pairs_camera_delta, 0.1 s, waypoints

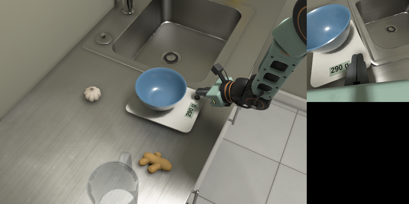R 131 -33 1079, -67 -3 75, 58 -64 50, 0. Camera 875, 0 -61 -79

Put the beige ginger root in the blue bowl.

position x=+0 y=-1 z=+0 rotation rx=+0.0 ry=+0.0 rz=+0.1
